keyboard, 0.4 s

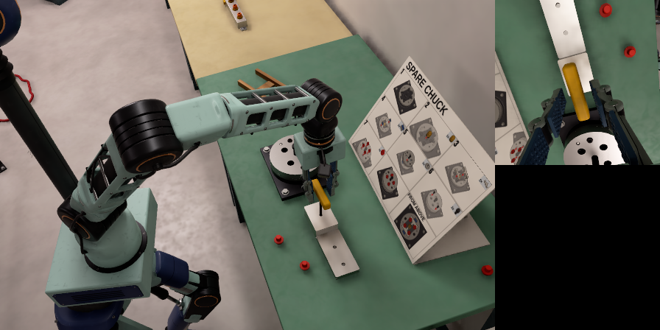R 66 880 682, 1 100 1, -96 1 -29, 40. Base. Camera 1015, -9 75 66, 99 12 0

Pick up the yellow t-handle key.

> f5
